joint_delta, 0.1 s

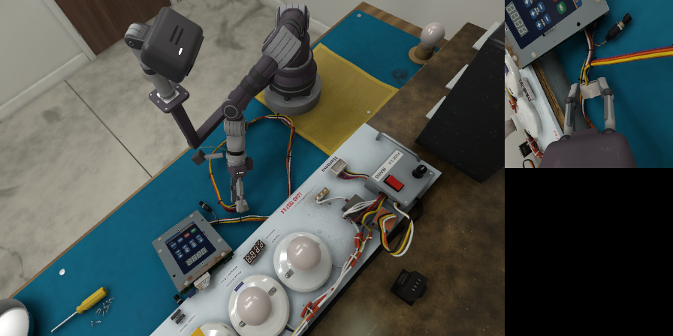R joints 49 61 -42 96 -40 -13 58, 151 -358 909, 37 -49 -79, -83 22 -52, 31. Camera 410 -449 1575, -40 24 -89, 69 72 -12

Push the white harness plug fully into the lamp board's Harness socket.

R423500474575572415419488
